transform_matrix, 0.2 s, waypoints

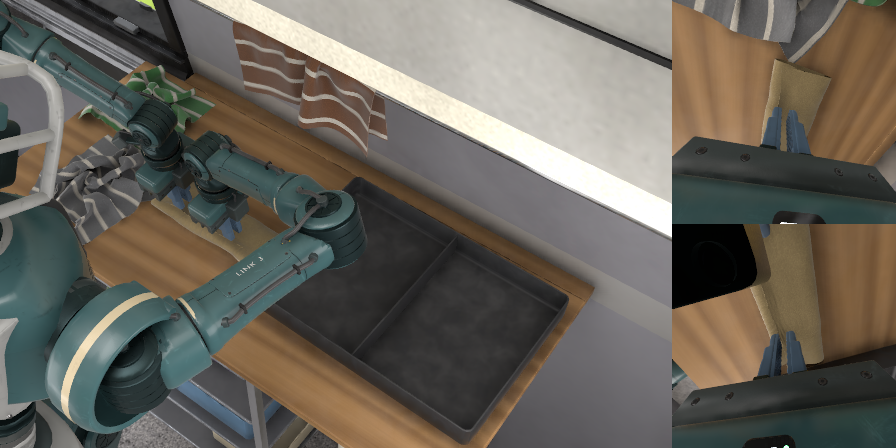R 436 -21 48, 12 0 -99, 99 -2 12, 9. L 436 97 50, 13 0 -99, 99 -1 13, 9. Base. Camera -255 -763 1290, 51 38 -78, 60 -80 0
right matrix: 0.016 0.992 0.125 0.436 1.000 -0.016 -0.005 -0.021 -0.003 0.125 -0.992 0.048; gripper: 0.009
left matrix: 0.008 0.991 0.131 0.436 1.000 -0.007 -0.003 0.097 -0.002 0.131 -0.991 0.050; gripper: 0.009
base: 0.000 0.000 0.000

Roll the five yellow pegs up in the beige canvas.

right matrix: 0.016 0.992 0.122 0.431 1.000 -0.015 -0.005 -0.021 -0.003 0.122 -0.993 0.039; gripper: 0.010
left matrix: 0.009 0.992 0.127 0.430 1.000 -0.008 -0.003 0.096 -0.002 0.127 -0.992 0.040; gripper: 0.010
